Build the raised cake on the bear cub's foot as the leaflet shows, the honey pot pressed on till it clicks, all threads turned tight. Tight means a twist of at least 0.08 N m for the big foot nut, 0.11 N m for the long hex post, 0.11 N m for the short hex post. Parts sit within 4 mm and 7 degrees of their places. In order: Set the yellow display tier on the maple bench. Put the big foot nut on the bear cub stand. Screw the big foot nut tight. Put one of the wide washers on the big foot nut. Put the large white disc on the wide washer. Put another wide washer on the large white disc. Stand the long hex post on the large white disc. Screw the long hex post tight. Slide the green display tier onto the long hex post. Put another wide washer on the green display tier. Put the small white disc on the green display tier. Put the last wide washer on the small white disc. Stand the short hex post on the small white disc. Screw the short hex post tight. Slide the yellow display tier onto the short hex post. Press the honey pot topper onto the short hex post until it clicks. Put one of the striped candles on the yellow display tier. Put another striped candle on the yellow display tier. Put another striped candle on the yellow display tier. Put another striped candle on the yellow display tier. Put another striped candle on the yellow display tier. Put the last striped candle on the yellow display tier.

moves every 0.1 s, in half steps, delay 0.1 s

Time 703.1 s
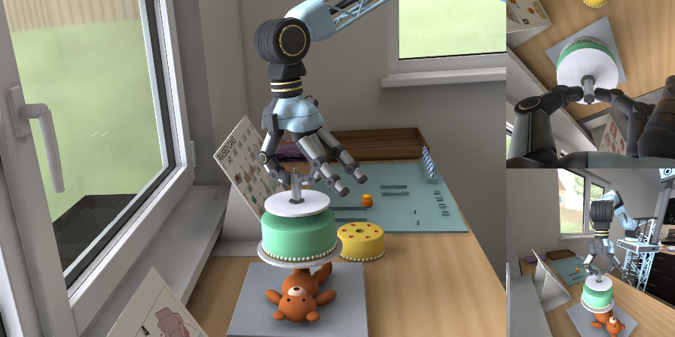C518 R512590501504600497575495434014t500478658i530624658m500515660r470619662e610486549

R498498501500566500500i500493506r500495504
R500498500500584500500t500508497i500492506m500489495r500491507
R500498500500592500500i500492506r500492506
R497498499498594501500i500492506r500494505
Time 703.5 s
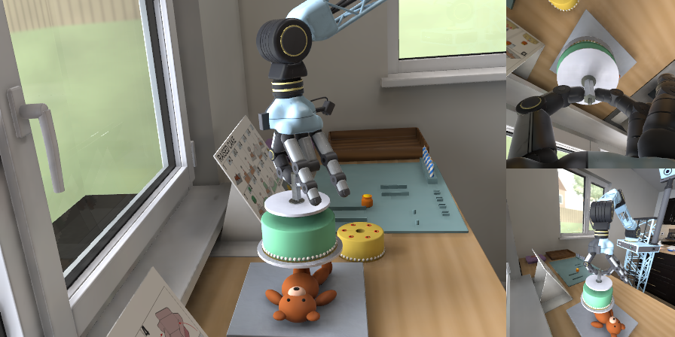C518 R511590501502600495529495404012t500480657i530614665m500514659r470613667e612483545

R498498501498594501500i500492505r500496503
R500498500500594500500i500492505
R498498501500592500500
R498498501500592500500i500493504r500499501
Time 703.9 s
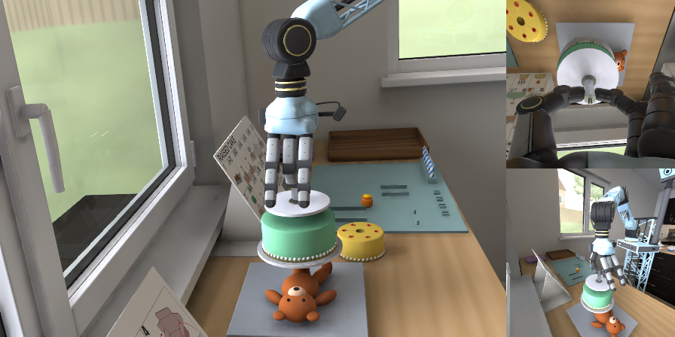C518 R511590501498600495463495407012t500480658i530605671m500514660r470609670e615478540

R498498501500592500500
R498498501500594500500
R498498501500594500500i500497502
R498498501498592501500
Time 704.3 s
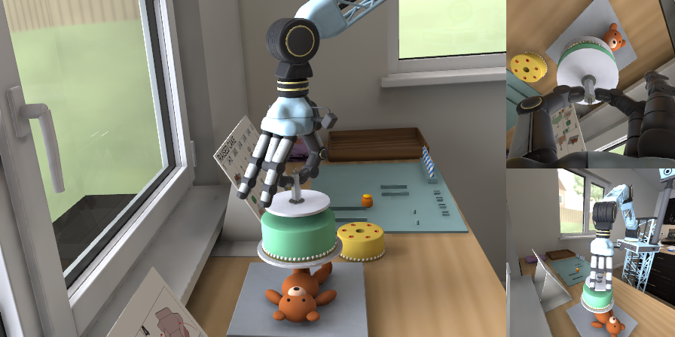C518 R511590502495600498413495451012t500480658i530600674m500514660r470606671e617476532

R498500501500592500500
R501500502500592500500i500500499
R500500500500594500500
R500498500500594500500
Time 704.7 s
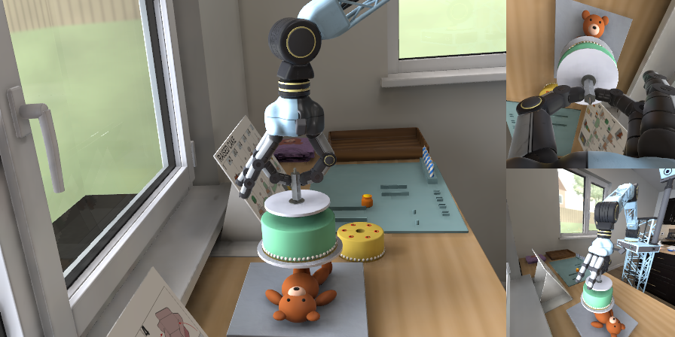C518 R511590502495600501402495517012t500480658i530598675m500514660r470606671e619475523

R501498502499592498500i500497501
R501500502500592500500
R501500502500594500500
R501500502500594500500
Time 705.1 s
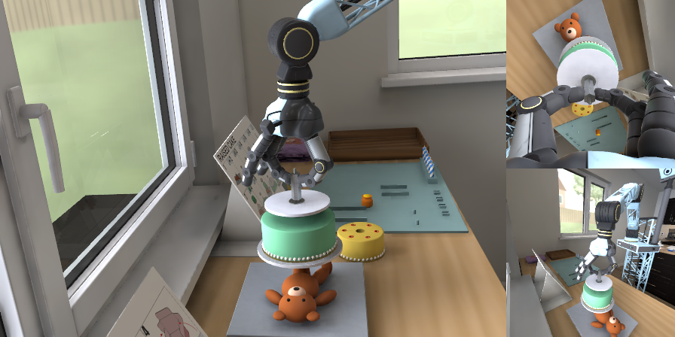C518 R511590503496600504434495575012t500480658i530596675m500514660r470606671e619476515

R500500500500592500500
R501500502500592500500
R502500499500592500500
R502500499499594498500
